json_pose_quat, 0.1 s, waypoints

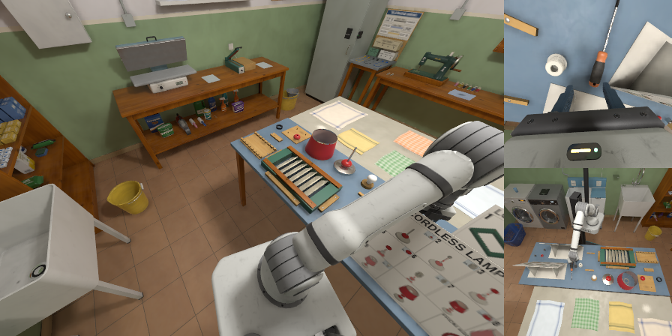R 60 -602 109, -17 2 -99, -69 -72 10, 56. Base. Camera -2 125 772, 63 -21 -75, -32 -95 0
{"arm": {"position": [0.060, -0.602, 0.109], "rotation": [0.021, 0.923, -0.376, -0.083], "gripper": 0.056}, "base": [0.000, 0.000, 0.000]}

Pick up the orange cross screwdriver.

{"arm": {"position": [0.034, -0.603, 0.060], "rotation": [0.029, 0.894, -0.444, -0.046], "gripper": 0.060}}
